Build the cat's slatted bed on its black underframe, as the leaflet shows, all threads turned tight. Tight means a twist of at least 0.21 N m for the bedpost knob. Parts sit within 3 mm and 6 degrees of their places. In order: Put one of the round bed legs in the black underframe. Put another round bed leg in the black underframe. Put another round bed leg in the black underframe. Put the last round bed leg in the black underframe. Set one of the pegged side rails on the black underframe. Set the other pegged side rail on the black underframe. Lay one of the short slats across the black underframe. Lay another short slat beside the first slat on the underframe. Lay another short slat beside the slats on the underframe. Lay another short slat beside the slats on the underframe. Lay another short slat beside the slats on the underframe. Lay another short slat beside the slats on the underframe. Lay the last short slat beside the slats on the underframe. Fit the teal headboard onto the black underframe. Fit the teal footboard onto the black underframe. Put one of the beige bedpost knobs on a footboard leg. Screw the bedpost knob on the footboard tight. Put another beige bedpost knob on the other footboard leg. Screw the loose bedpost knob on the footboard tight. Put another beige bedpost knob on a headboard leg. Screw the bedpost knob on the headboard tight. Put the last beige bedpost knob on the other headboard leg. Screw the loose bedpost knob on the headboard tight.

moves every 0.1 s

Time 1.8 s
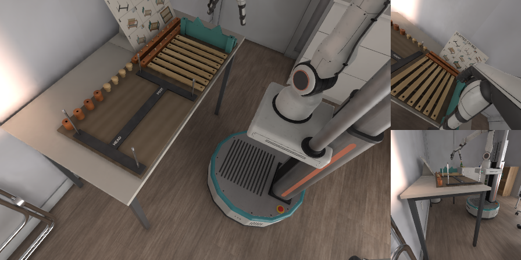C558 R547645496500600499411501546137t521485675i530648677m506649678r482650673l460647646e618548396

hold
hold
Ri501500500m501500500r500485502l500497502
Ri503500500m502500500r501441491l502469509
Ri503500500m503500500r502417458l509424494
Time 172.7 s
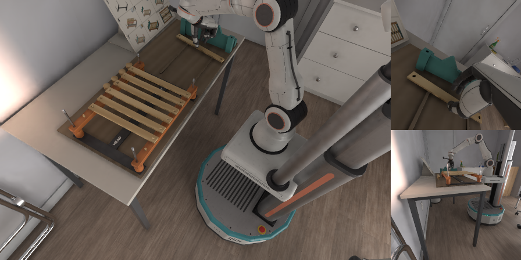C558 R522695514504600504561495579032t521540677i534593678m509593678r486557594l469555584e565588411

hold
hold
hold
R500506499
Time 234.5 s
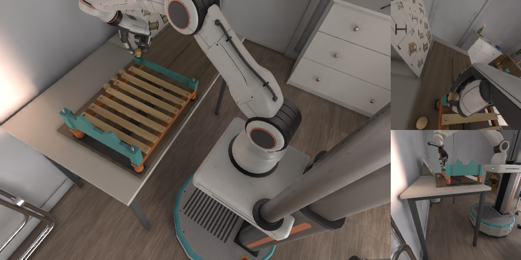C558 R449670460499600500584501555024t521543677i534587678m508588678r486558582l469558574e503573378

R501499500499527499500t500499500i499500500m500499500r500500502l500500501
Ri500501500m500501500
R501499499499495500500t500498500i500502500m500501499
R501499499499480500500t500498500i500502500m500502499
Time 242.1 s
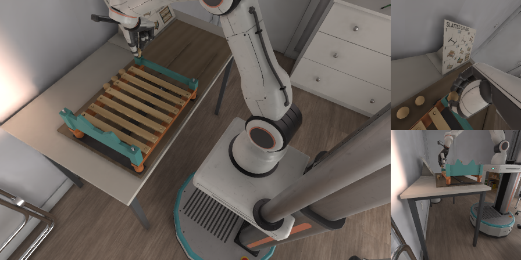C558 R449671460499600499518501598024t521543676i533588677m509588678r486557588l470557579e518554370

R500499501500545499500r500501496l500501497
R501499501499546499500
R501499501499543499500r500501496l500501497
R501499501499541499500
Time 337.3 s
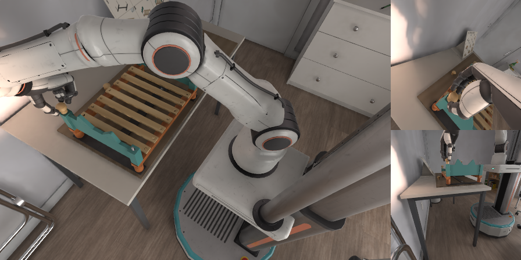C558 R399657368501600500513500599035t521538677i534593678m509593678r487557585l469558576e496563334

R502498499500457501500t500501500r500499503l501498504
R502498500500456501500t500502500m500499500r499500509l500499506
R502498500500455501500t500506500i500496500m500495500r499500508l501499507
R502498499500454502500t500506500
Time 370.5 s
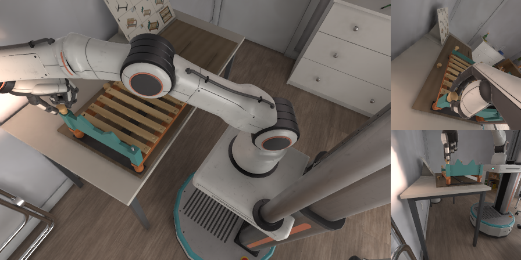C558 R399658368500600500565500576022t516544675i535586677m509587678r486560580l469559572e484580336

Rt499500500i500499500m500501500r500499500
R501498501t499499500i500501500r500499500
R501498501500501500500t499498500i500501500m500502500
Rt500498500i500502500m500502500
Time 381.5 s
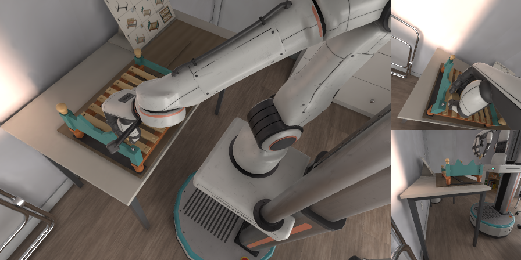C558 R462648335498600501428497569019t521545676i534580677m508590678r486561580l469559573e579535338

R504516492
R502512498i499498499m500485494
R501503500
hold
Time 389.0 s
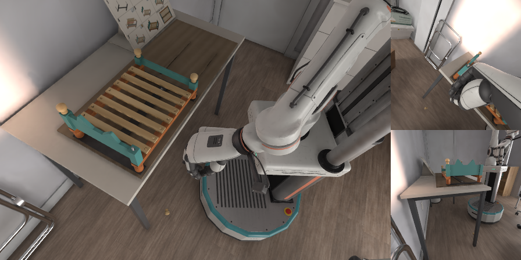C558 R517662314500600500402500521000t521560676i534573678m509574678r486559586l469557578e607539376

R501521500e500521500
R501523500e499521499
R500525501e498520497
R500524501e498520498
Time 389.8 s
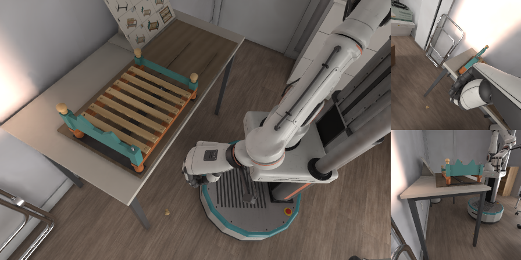C558 R517682314500600500402500521000t521560676i534573678m509574678r486559586l469557578e606557375

R500520501e500521500
R500521501e500521500
R500519501e500521501
R501520501e500521500
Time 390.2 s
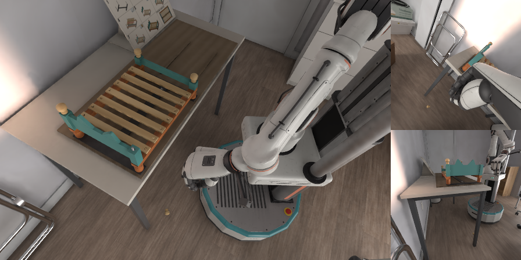C558 R517691314500600500402500521000t521560676i534573678m509574678r486559586l469557578e606566375

R500520500e500521500
R500521500e500521500
R500521501e500522500
R501520501e501521501
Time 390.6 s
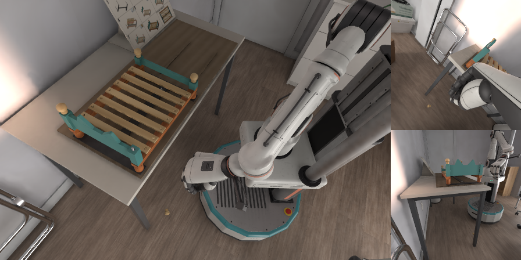C558 R517700314500600500402500521000t521560676i534573678m509574678r486559586l469557578e606576375

R500520501e500520500
R500521501e499520499
R500520501e500520500
R500519501e500520500
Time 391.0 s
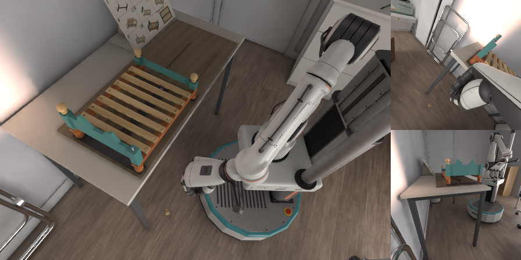C558 R517709314500600500402500521000t521560676i534573678m509574678r486559586l469557578e606584375

R500519501e500520500
R500519500e500520500
R500519500e501521501
R500520501e500521500
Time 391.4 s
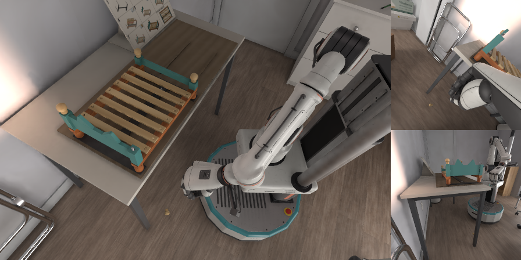C558 R517718314500600500402500521000t521560676i534573678m509574678r486559586l469557578e606593375

R500520501e500520500
R501520501e500521501
R501520501e501521501
R500520501e500521500
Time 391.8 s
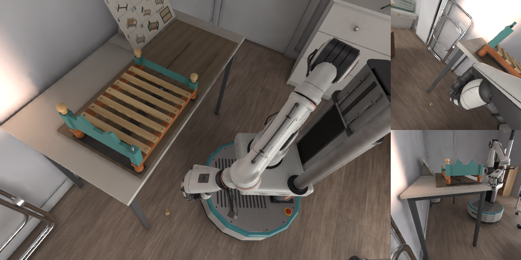C558 R517727314500600500402500521000t521560676i534573678m509574678r486559586l469557578e606602375

R500521500e500521500
R500520500e500521500
R500519501e500521501
R500519501e500520500
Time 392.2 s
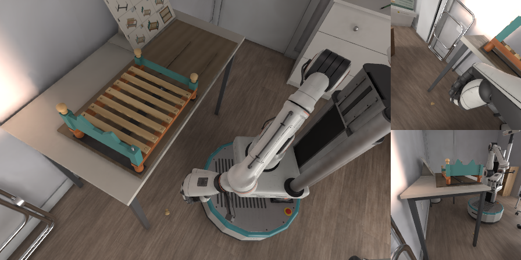C558 R517736314500600500402500521000t521560676i534573678m509574678r486559586l469557578e606611375

R500520501e500520500
R500520500e500520500
R500520500e500521500
R500521500e500521500
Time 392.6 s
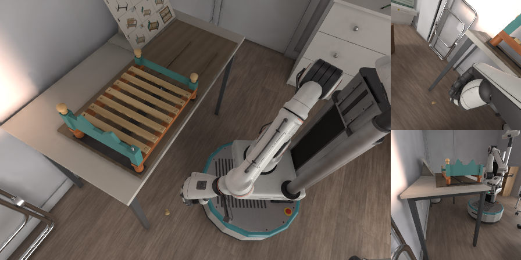C558 R517745314500600500402500521000t521560676i534573678m509574678r486559586l469557578e606620375

R500521501e500521500
R500519501e501521501
R500516501e502521503
R500513500e503520504
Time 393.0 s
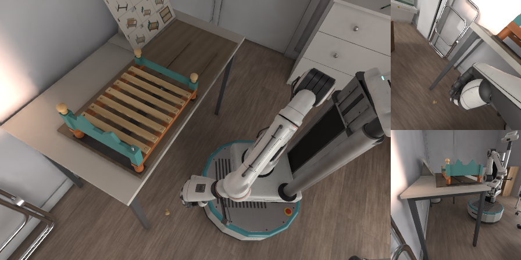C558 R517753314500600500402500521000t521560676i534573678m509574678r486559586l469557578e606629376

R501510500e502515502
R501506500e501507501
R500503501e499502499
Re499501499
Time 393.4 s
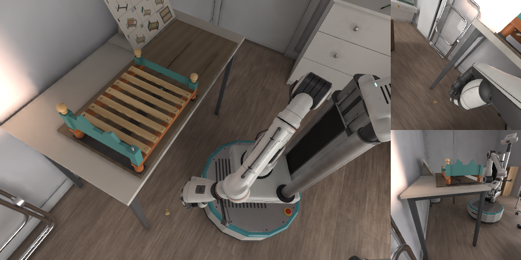C558 R517756314500600500402499521000t521560676i534573678m509574678r486559586l469557578e607633376

hold
hold
R500502500
R498511501502499500500t500500499i500501500m500502500r499500501
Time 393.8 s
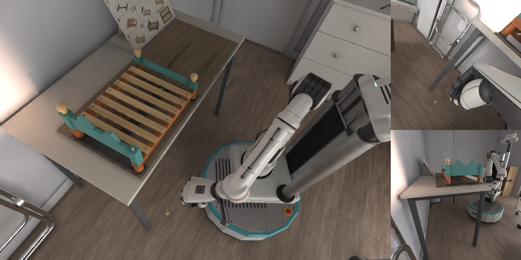C558 R517757314500600501402499520000t521560676i534573678m509574678r486559586l469557578e607633376

R497522503505497500500t500489501i500511502m500512501r499500503l501500502
R494535504508496500500t500480501i501516501m500523502r500501504l500500504
R493546505510495500500t500477500i500526501m500520500r500501504
R492551506510494500500i500516499m500512499r500500503l500500502
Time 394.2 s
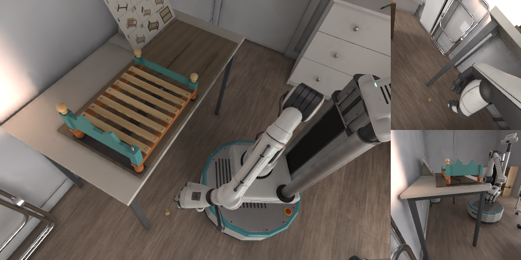C558 R514773316500599514401498514036t521539677i534596679m509596678r486559591l469557582e596633364

R492552506510493501500t500493500i499507499l500500502
R492553506511493501500r500499502l501499502
R492552506511494501500
R491553507510494501500r500499501l501499501
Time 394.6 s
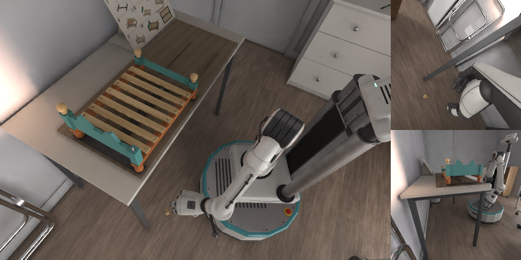C558 R510796320497595530400496503042t521535677i534598678m509598678r486558593l470556584e578641343

R490553506510494501500r500499501
R490552506509494501500
R489552507509494501500
R488551508509495501500
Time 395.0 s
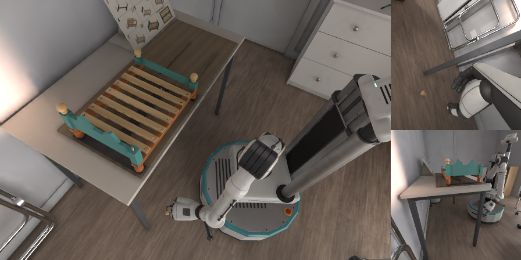C558 R505818323494590543400497494042t521535677i534598678m509598678r486557594l470556585e561657324

R487552507509495501500
R486552507508495501500
R485552508508494501500
R485550508507494501500
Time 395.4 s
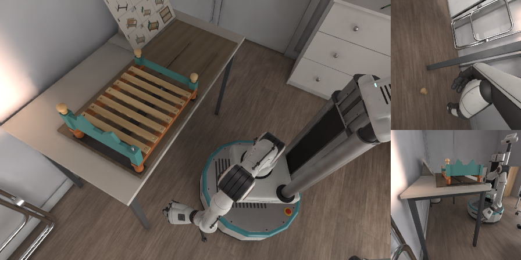C558 R499841327491583554401498486042t521535677i534598678m509598678r486557594l470556585e548680312

R484550508507495501500
R483549508507495502500
R483551508507495502500
R483549508506495501500
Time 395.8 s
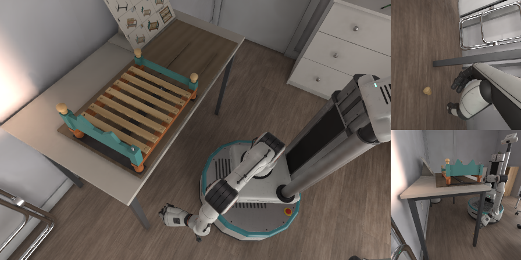C558 R492862331487577563402499480042t521535677i534598678m509598678r486557594l470556585e540704308

R483550508506495501500
R485548507506496501500
R488545506504497501500
R493535503502497501500
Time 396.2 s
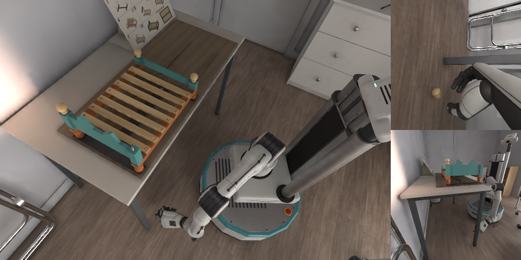C558 R486882334484571568403501476042t521535677i534598678m509598678r486557594l470556585e536728310

R497525501
R498512499
R499503499
hold
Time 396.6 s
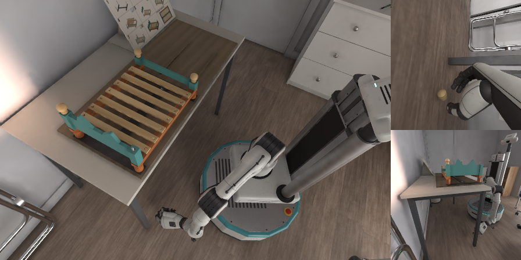C558 R485888334482571568403501474042t521535677i534598678m509598678r486557594l470556585e537735310

hold
hold
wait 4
R500499499
hold
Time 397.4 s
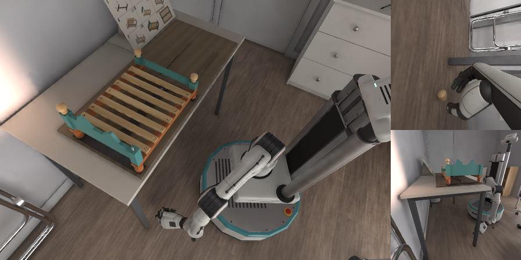C558 R485887333482571568403501474042t521535677i534598678m509598678r486557594l470556585e537735310

hold
hold
R499501500497500500500t500503499i500499500
R499503501494500499500t500507499i500497500m500498500r500500497l500500498
R500504502492500498500t500502500i500499500m500499500r500499500l501500500
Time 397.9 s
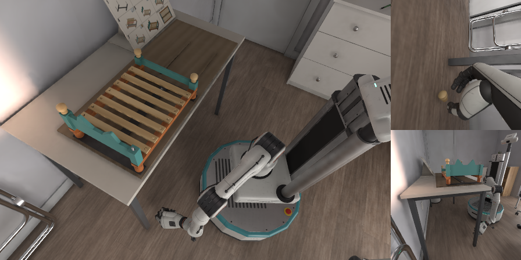C558 R485889333483574565403500474038t521538676i534597678m509597678r486557593l470555584e535735311

R500505503491500498500t500504500i500498500m500498500r500500499l500500499
R499506502490500498500t500497500i500501500m500499500r500500502l500500501
R500506503490501498500l500500501
R499507502491500499500i500501500r500500501
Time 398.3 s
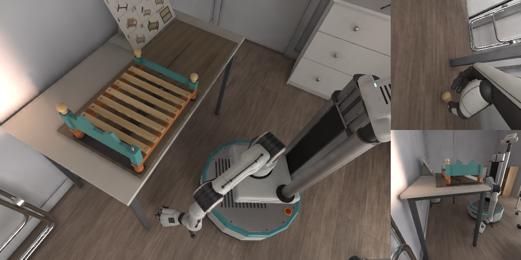C558 R485892333486583554403500475037t521538676i534596678m509596678r486557594l470555584e531732316

R500510502493500499500
R500513501495500499500m500501500
R500513501t500502500i500497500m500498500
R500508500t500504500i500495500m500496500
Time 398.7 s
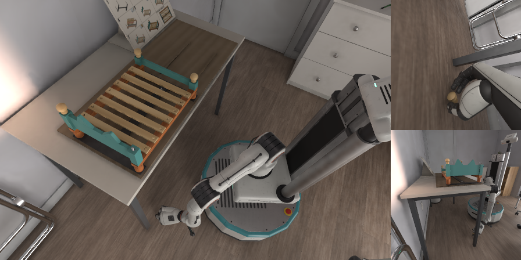C558 R485897334488587548403500474038t521537676i534596678m509596678r486557594l470555585e529736320

R500503500i500495500
Rt500503500i500495500m500496500
Rt500503500i501495500m500496500
Rt500503500i501494499m500496500
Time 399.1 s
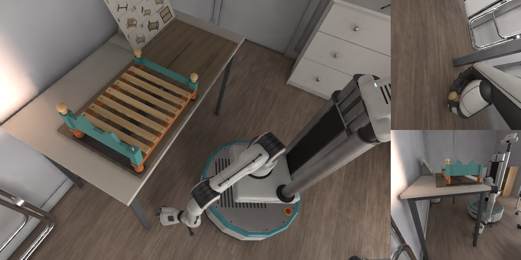C558 R484898333487587548403499475029t521541676i533592679m509590678r486557594l470555585e529737320

R503502501500500499500t500499500i501493499m500499500
Rm500501500
R503502501i500494500
Ri500493499
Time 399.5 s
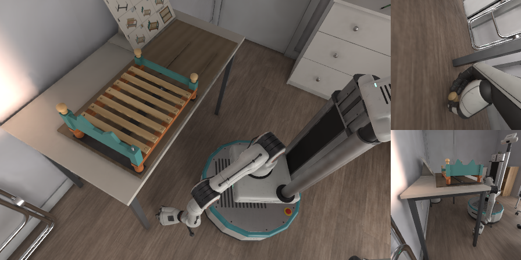C558 R484898333486587547403498475029t521540676i534589679m509590678r486557594l470555585e529737320

Ri500492499
Ri500491499
hold
Ri500491499
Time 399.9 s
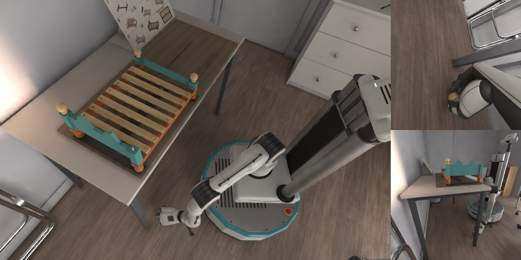C558 R484897333486587547403498475027t521540676i534586680m509591678r486557594l470555585e529737320

Ri500490498
R504503502i499489498
R503502501500502499500i499490498
R501500501500505499500t500504499i499495498m500498499r500500499l500500499
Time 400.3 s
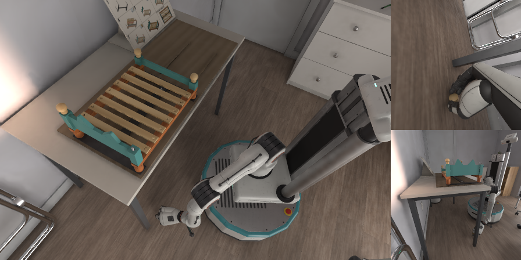C558 R484898333487587547403498476023t521540676i534578679m509591678r486557594l470555585e530737319

R499497500500506500500t500507499i499497498m500496499r500500496l501500496
R497496499500508501500
R496496499500511501500t500502500m500498500r500500496l501501496
R497498500501513500500r500500496l501501497
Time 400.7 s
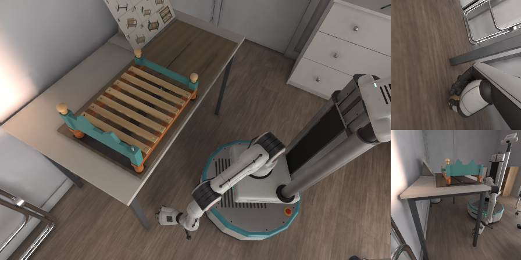C558 R483897333492587548401497489014t522546676i533575677m509587677r486557590l470556581e531736318

R498499500501514500500t500499501i501502501m500499501r500500504l500500504
R498500499500513500500t500503501i501499501m500496500
R498501499500511500500
R499501500500508500500t500499500i500510500m500502500
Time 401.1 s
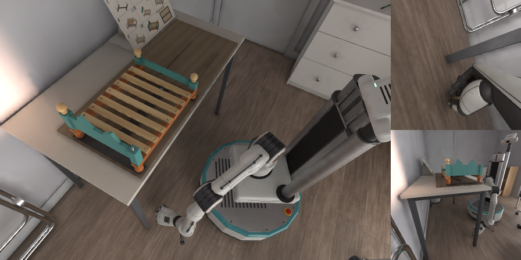C558 R483897333502587549400497508011t522547677i534575678m509584677r486557593l470556584e532738316

Rt500492500i500518500m500509500
Rt500489500i499517500m500512500
Ri500513500
hold
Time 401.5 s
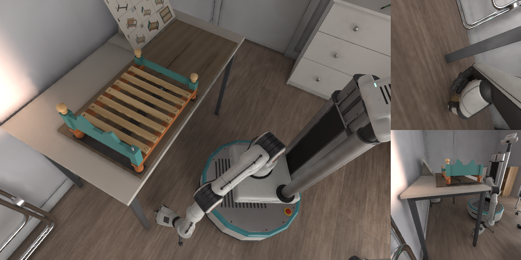C558 R483898333503587549401498511036t521538677i533593678m509595677r486557594l470556584e532739316

hold
hold
hold
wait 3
R500499500500502501500
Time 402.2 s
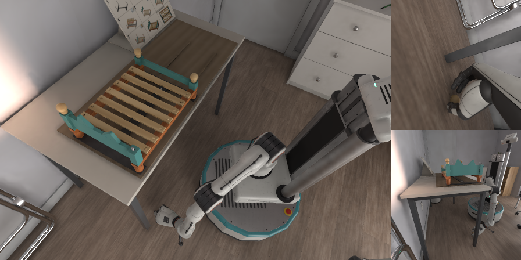C558 R483898333503587549401497511039t521537677i534597678m509596678r486557594l470556584e532739316

R500498500500503502500
R501498500499503503500
R501498500499503503500
R501498501500503503500
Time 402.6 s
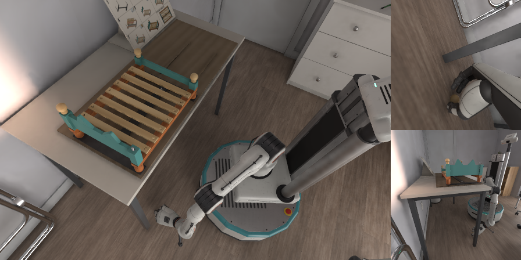C558 R483897333502588548401494516039t521537677i534597678m509596678r486557594l470556584e533740316

R500498501500503503500
R500498500499502503500
R501498500499502503500
hold
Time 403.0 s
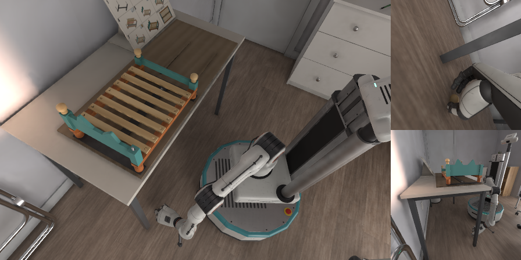C558 R483897333500588547402490520039t521537677i534597678m509596678r486557594l470556584e534740315

hold
hold
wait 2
R499499499
R497499498 B498499500
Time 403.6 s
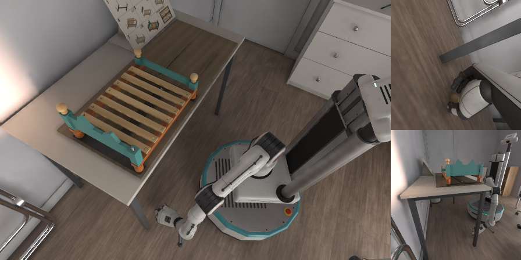C558 R483897333500588547403490520039t521537677i534597678m509596678r486557594l470556584e534740315

R496499497 B496497500
R494499496 B494495500
R492499494 B493493500
R491499493 B491492500
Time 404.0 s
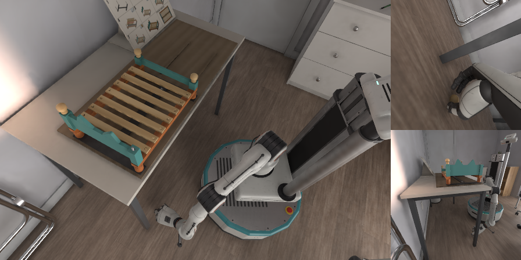C558 R483897333500588547403490520039t521537677i534597678m509596678r486557594l470556584e536741317

R490499492 B490491500
R489499491 B489491500
R489499491 B489490500
R488499491 B488490500
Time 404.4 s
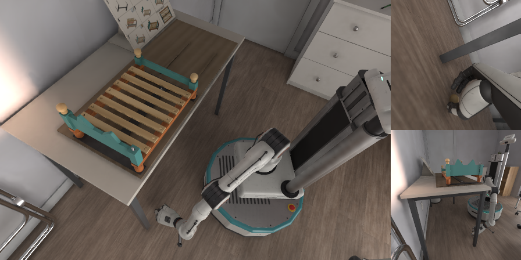C558 R483897333501588548403490520039t521537677i534597678m509596678r486557594l470556584e541743321

R489499491 B489490500
R489499491 B490491500
R490499492 B490492500
R491499494 B491493500
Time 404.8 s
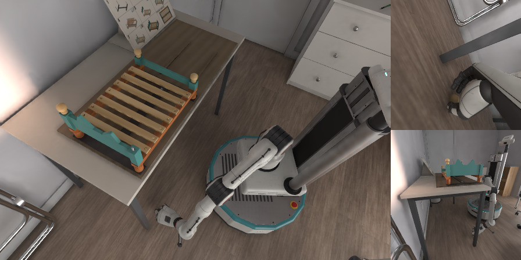C558 R483897333501588548403490520039t521537677i534597678m509596678r486557594l470556584e547746325

R493498495 B493494500
R495499496 B495496500
R497499497 B497497500
hold
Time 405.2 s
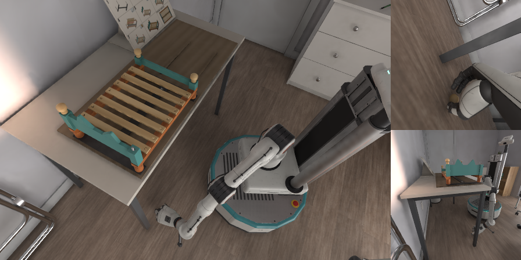C558 R483897333500588547403490520039t521537677i534597678m509596678r486557594l470556584e549747328

hold
hold
R500499501500497500500
R501499502500493500500
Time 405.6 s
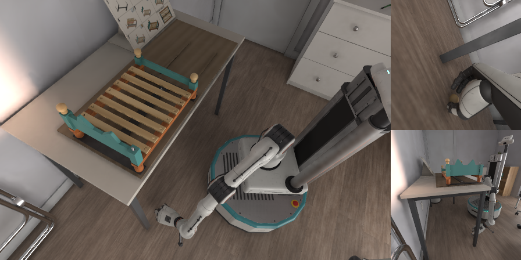C558 R483897334499588548402490517039t521537677i534597678m509596678r486557594l470556584e549746328

R503499504500489499500
R503499504500485499500
R503499504500483499500
R504500505500484499500
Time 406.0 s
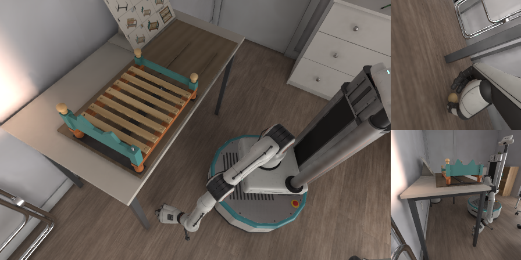C558 R484897335490588547401491494039t521537677i534597678m509596678r486557594l470556584e547742329

R503500505499485499500
R503501505499485499500
R502500504500488499500
R502500503500492499500
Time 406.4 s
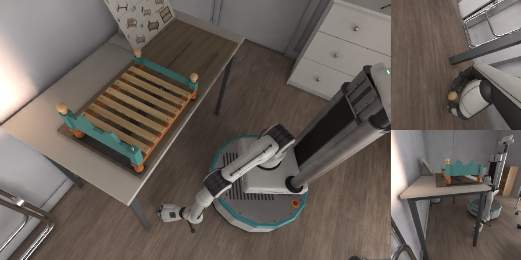C558 R485897337482588544403493475039t521537677i534597678m509596678r486557594l470556584e543739332

R501500502499496500500
hold
hold
R500499500500500500500
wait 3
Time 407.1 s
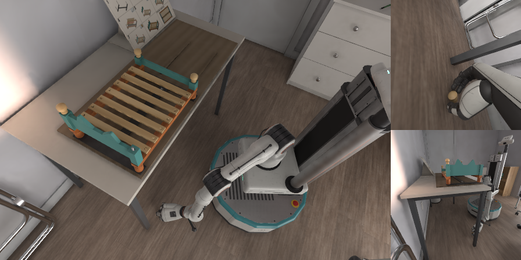C558 R485897337481588543404493472039t521537677i534597678m509596678r486557594l470556584e543739333

R500501499500498500500
R500502499500496500500t500504500i500499500m500498500
R500502500500497500500t500506500i500496500m500496500
R500501500m500496500
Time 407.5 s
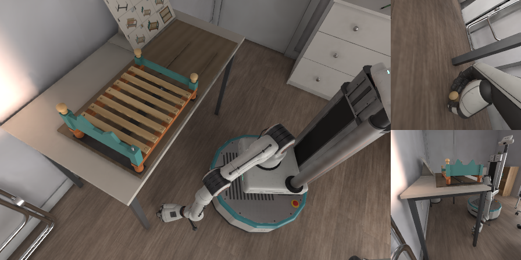C558 R485898337480588542405493469032t522541677i534595678m509594678r486557594l470556584e542739334

Rt500505500i500496500m500496500
Rt500504500i500496500m500496500
Rt500499500i500496500m500499500
Ri500495500m500501500
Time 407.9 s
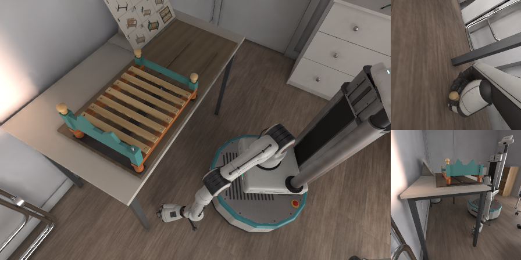C558 R484898337480588542405493469029t522542677i534593678m509592678r486557594l470556584e542740334

Ri500494500
Ri500493500
Ri500492499
Ri500491499
